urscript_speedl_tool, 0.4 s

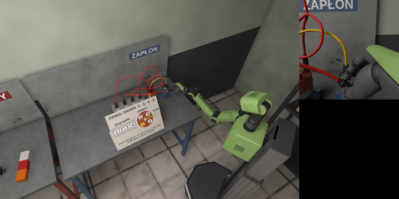R 184 1210 1194, -69 71 17, -15 -37 92, 10, tips 14 34 124, 24 59 125, 6 59 125, -10 43 56. Base. Camera 1348, -1 75 67, 100 1 0

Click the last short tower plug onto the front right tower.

speedl(in_tool([0.093, -0.008, 0.016, -0.07, 0.62, 0.29]), a=5)
rq_move(255)
set_thumb([0.000, 0.000, 0.000])
set_index([0.000, 0.000, 0.000])
set_middle([0.000, 0.000, 0.000])
set_ring([0.000, 0.000, 0.000])
set_base([0.000, 0.000, 0.000])
